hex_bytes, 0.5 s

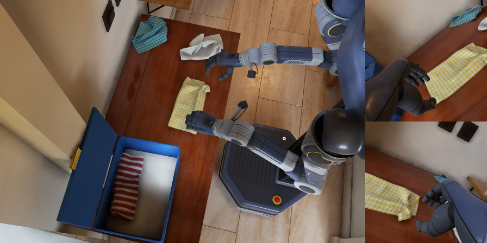R 154 1156 673, -37 92 -15, -88 -30 36, 40, tips 15 19 125, 21 74 125, 4 74 125, -12 75 121, -27 77 109. L 89 1146 457, -12 97 21, 88 21 -43, 38, tips 15 -21 124, 21 -74 126, 4 -75 125, -12 -75 122, -27 -77 109. Base. Camera 1233, 2 93 37, 100 -2 0

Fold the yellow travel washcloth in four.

6688AA71A8F38885E895F80080080080080080080080080080080080080080080092E7B383B7447AABDE94A800800800800800800800800800800800800800800800800800800
